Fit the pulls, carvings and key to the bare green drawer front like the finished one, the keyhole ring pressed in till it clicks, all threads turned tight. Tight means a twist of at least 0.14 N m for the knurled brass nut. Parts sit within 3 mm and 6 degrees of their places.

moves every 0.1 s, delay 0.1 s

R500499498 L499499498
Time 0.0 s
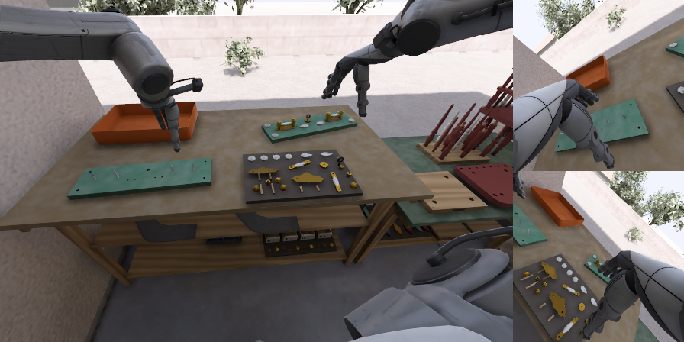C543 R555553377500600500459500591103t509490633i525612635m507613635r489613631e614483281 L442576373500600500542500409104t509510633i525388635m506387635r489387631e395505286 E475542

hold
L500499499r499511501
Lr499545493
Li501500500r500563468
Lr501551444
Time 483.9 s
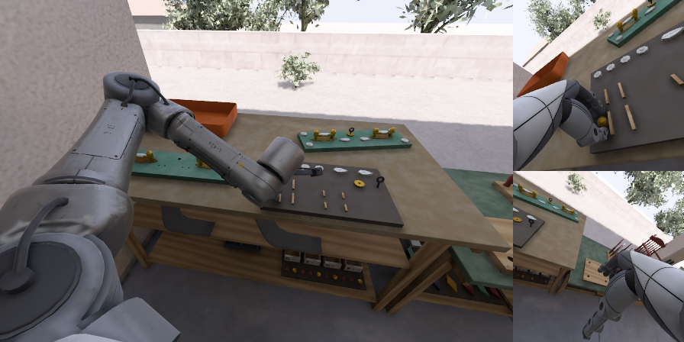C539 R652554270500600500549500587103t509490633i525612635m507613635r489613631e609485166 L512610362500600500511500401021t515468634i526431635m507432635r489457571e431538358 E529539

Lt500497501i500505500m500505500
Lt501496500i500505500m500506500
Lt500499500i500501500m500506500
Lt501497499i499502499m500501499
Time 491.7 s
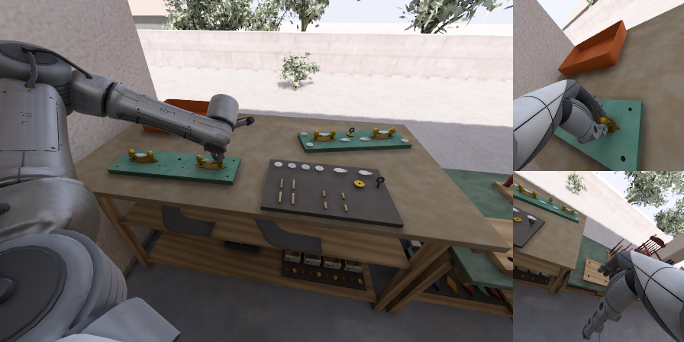C539 R652554270500600500549500587103t509490633i525612635m507613635r489613631e610485166 L465602399499600500537500407011t516465634i526436636m507439635r489453560e395522337 E529539

L500500498500556499500t497486496
L500500498500553499500t496486496
L500500498500550498500t496487496i498511496m500505498
L500500497500543498500t496487496
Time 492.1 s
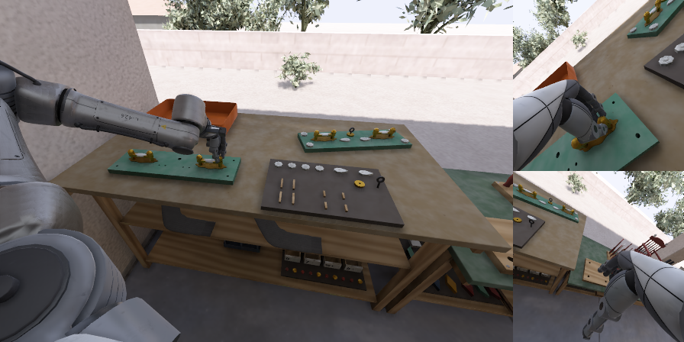C539 R652554270500600500549500587103t509490633i525612635m507613635r489613631e610485166 L465601399499600500460499409011t516464634i526436636m507438636r489453560e384522327 E529539

L500500497500537499500t496487496
L500500498500534500500t496487496
L500500498499533500500t496487496
L500500498499533500500t496487496
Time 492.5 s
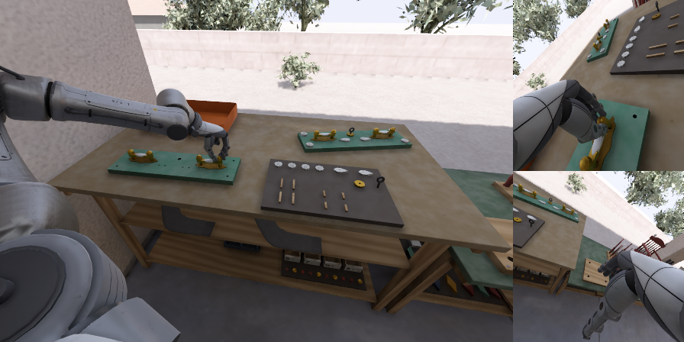C539 R652554270500600500549500587103t509490633i525612635m507613635r489613631e610485166 L465601399500600501418500443011t516464634i526436636m507438635r489453560e385521327 E529539

L500500497499534500500t496487496
L499500497499540500500t496487496e517511521
L500500497499549500500t496487496
L500500497499554500500t496487496
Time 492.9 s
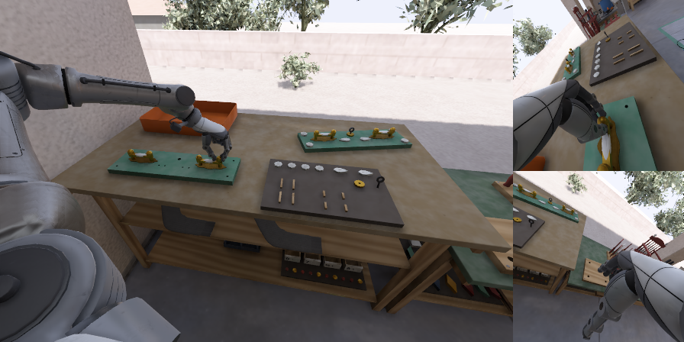C539 R652554270500600500549500587103t509490633i525612635m507613635r489613631e610485166 L465601399500600501400500495011t516464634i526436636m507438636r489453560e392525335 E529539

L500499498499556500500t496487496
L500499498499556500500t496487496
L499500498499556501500t496487496e547515530
L499500498499551501500t496487496
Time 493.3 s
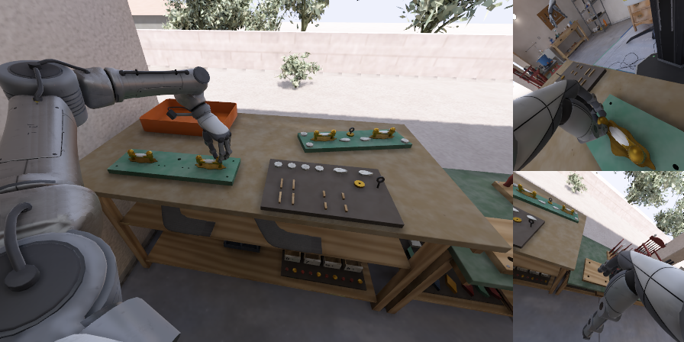C539 R652554270500600500549500587103t509490633i525612635m507613635r489613631e609485166 L465601398501600500429501570011t516465634i526436636m507438635r489453560e408532348 E529539

L499499499499543501500t496486496i498509497e538506518
L498499499500533501500t496486496
L498499499500523501500t496486496e520501508
L498499499500514501500t496486496
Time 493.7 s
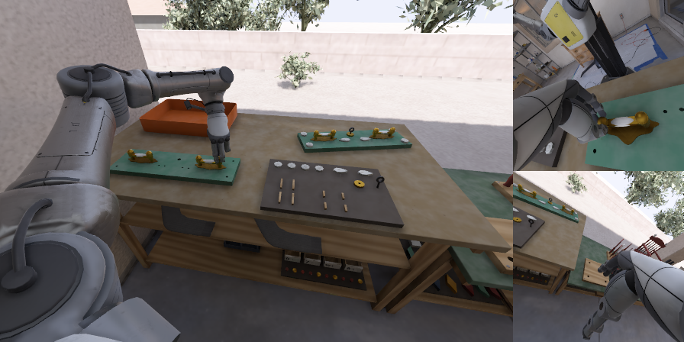C539 R652554270500600500549500587103t509490633i525612635m507613635r489613631e609484166 L465602398501600499479501598011t516465635i526437635m507439635r489453560e419533354 E529539

Lt496485495
Lt496485495
Lt496485495
Lt496486496m500504498
L498499500501496500500t498493498i499504499m500502499
